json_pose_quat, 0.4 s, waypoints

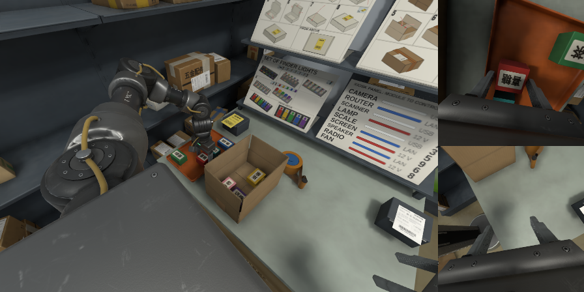R 433 -138 235, 12 52 -85, 98 -22 0, 79. L 418 530 37, -1 0 -100, -14 99 0, 70. Base. Head 49 46. Camera 104 61 695, 46 52 -72, 75 -66 0
{"right": {"position": [0.433, -0.138, 0.235], "rotation": [0.171, -0.750, -0.601, -0.216], "gripper": 0.079}, "left": {"position": [0.418, 0.530, 0.037], "rotation": [0.004, 0.070, -0.998, -0.001], "gripper": 0.070}, "base": [0.000, 0.000, 0.000], "head": [0.852, 0.805]}

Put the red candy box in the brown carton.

{"left": {"position": [0.418, 0.530, 0.030], "rotation": [0.003, 0.069, -0.998, -0.001], "gripper": 0.043}}
